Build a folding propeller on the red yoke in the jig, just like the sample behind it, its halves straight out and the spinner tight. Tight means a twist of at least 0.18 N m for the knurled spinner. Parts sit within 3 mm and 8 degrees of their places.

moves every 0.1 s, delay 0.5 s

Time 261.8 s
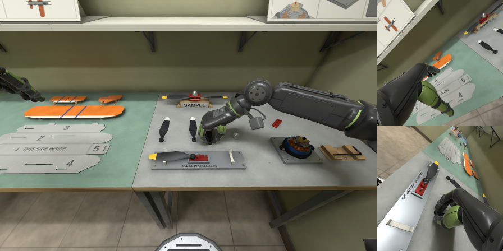C543 R519593331500600501401500511011t515534625i524560625m506560625r490540566l479539559e607549292 L406543308501600500500500400096t515512623i521394624m504394625r487393622l472396602e365546245 E500543

R498467491500518499500i498491497r500500497l501501498
R497477488500526499500t503514496l500500498
R495490486500532499500t503515495r500501497l500500498
R495498486500534499500t503517495i498490497m500493497l500500498
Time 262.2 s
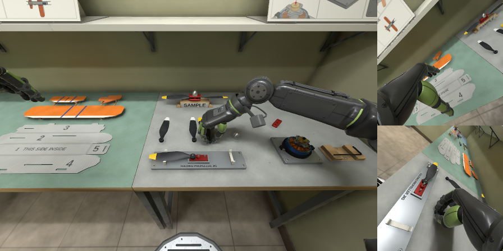C543 R519589331500600501401500512009t514536624i524560626m506560625r490540562l479540556e607546292 L406543308501600500500500400096t515512623i521394624m504394625r487393622l472396602e365546245 E500543

R495499486500535499500t503518494i498489496m500492497r500501497l500501498
R495499486499535499500r500501498e486475504
R495499486499535499500l500501499
R495499486499535498500m500492496r500501499
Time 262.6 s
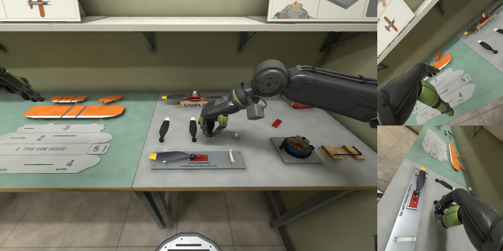C543 R517580327502600501412501547009t515536624i524559626m505560625r490541559l479540553e608537288 L406543308501600500500500400096t515512623i521394624m504394625r487393622l472396602e365546245 E500543

R495500486500535499500
R495499487500535499500
R496499487500533499500e461476510
R496500489500528499500
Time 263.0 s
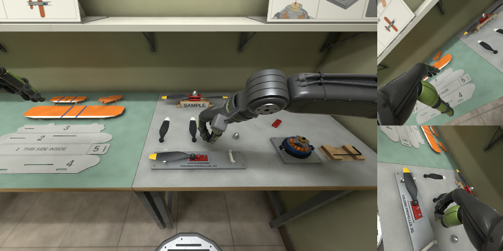C543 R515580321503600499446502584008t515536624i524559626m506560626r490542557l478541551e603528290 L406544308501600500500500400096t515512623i521394624m504394625r487393622l472396602e365546245 E500543

R497502490499524499500
R499506493499517499500
R500508496500510500500
R500507498500505500500
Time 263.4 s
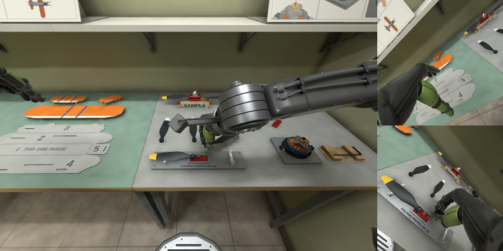C543 R512580315504600497495503600008t515536624i524559626m506559625r490542556l478542551e588518295 L406544308501600500500500400096t515512623i521394624m504394625r487393622l472396602e365546245 E500543

R501504499
R501502499
R501501499
hold
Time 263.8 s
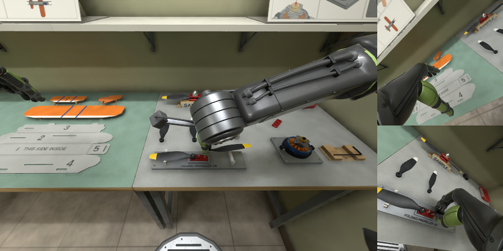C543 R511582312504600496520503598008t515536624i524559626m506559625r490542556l478542551e580514298 L406543308501600500500500400096t515512623i521394624m504394625r487393622l472396602e366546246 E500543

hold
hold
R501500499503502502500
R501500498506504504500
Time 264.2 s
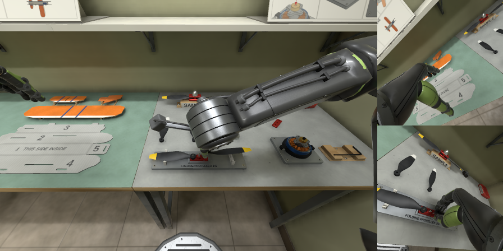C543 R511584312504600496522503597008t515536624i524559626m506559625r490542556l478542551e578515299 L406543308501600500500500400096t515512623i521394624m504394625r487393622l472396602e365546246 E500543

R501499498508505505500t502517494i498488495m500493497r499501499
R501500498507505504500
R501501499504503502500
R501501500
R502503500
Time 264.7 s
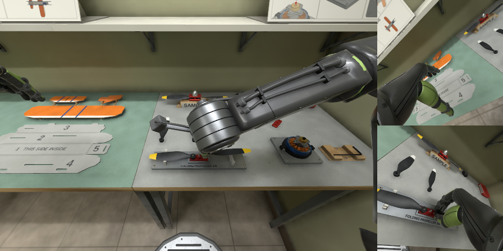C543 R511584312501600500525500597008t515536624i524559626m506559625r490542556l478542551e577515299 L406543308501600500500500400096t515512623i521394624m504394625r487393622l472396602e365546245 E500543

R502504500
R501504500
R500504499
R500504499
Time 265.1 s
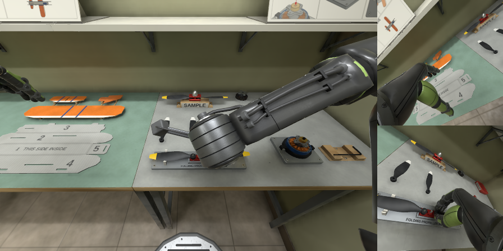C543 R511584312497600507530494595008t515536624i524559625m506560625r489543556l478542551e576514299 L406543308501600500500500400096t515512623i521394624m504394625r487393622l472396602e365546246 E500543

R501504500
R501504500
R501504499
hold
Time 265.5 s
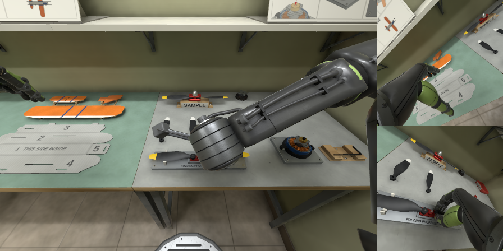C543 R511586312497600507530494595008t514536624i524558625m506560625r489543556l478542551e576515299 L406543308501600500500500400096t515512623i521394624m504394625r487393622l472396602e365546246 E500543

R501500500
hold
Rt504517494
hold
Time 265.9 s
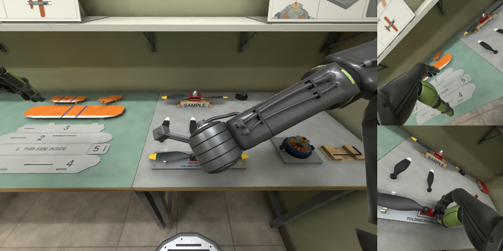C543 R511588312497600507530495595008t514536624i524558625m506560625r489543556l478542551e575517301 L406543308501600500500500400096t515512623i521394624m504394625r487393622l472396602e365546246 E500543

hold
R501500500
hold
R501500500
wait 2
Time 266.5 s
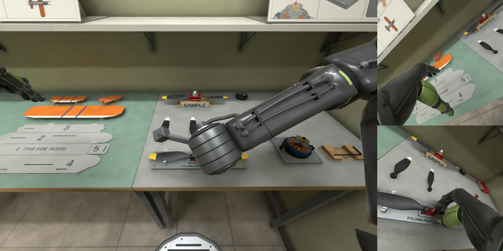C543 R511588312497600507530494595008t515536625i524559625m506559625r489543556l478542551e575517301 L406543308501600500500500400096t515512623i521394624m504394625r487393622l472396602e365546246 E500543

R501500500500504500500
R501499500500512500500e486495502
R500499500500513500500
hold
hold
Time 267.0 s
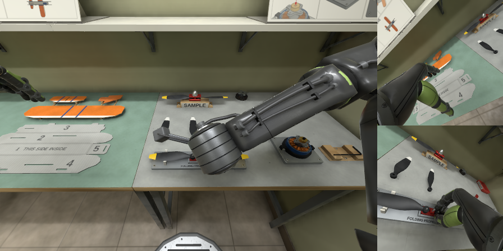C543 R511589312497600507530494595008t515536625i524559625m506559625r489543556l478542551e575517301 L406543308501600500500500400096t515512623i521394624m504394625r487393622l472396602e365546246 E500543

hold
R501499500500495500500
R501499500500490500500
hold
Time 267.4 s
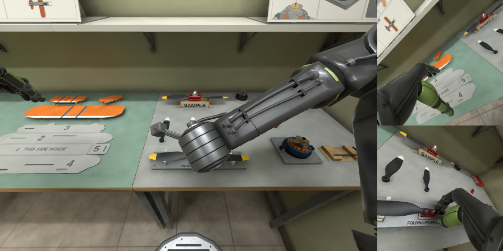C543 R511589312498600507542494590008t514536624i524558625m506560625r489543556l478542551e571516301 L406544308501600500500500400096t515512623i521394624m504394625r487393622l472396602e366546245 E500543

hold
R500500500
hold
hold
